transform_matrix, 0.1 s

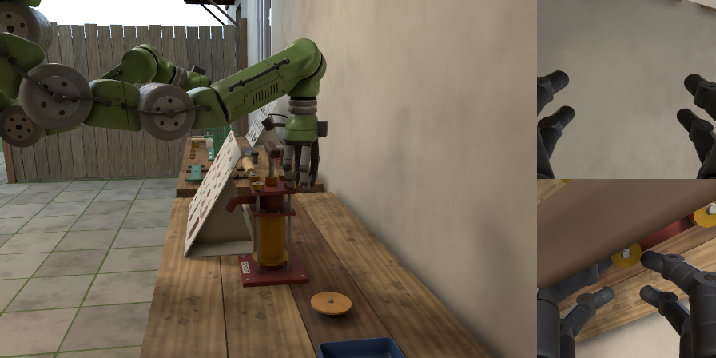R 653 -78 231, 0 0 -100, 59 81 0, 24, tips 18 -20 147, 18 21 147, -18 21 147, -18 -21 147. L 566 218 377, 89 19 -41, -21 98 0, 102, tips 18 59 146, 18 -59 146, -18 -59 146, -18 59 146. Base. Camera 323 -951 482, 27 93 -25, 96 -28 0
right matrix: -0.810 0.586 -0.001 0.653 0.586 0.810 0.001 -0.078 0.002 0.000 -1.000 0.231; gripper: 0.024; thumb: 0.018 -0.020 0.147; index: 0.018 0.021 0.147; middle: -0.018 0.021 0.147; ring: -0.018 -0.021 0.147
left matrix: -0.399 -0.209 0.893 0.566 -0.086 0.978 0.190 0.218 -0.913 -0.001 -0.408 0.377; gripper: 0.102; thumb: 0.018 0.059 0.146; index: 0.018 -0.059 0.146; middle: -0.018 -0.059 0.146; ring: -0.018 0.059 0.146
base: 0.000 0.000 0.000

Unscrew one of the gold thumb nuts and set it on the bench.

right matrix: -0.810 0.586 -0.004 0.647 0.586 0.810 0.002 -0.074 0.004 -0.001 -1.000 0.229; gripper: 0.007; thumb: 0.018 -0.016 0.146; index: 0.018 0.014 0.145; middle: -0.018 0.014 0.145; ring: -0.018 -0.014 0.145
left matrix: -0.398 -0.209 0.893 0.565 -0.087 0.978 0.190 0.218 -0.913 -0.002 -0.407 0.378; thumb: 0.018 0.058 0.147; index: 0.018 -0.059 0.147; middle: -0.018 -0.059 0.147; ring: -0.018 0.059 0.147
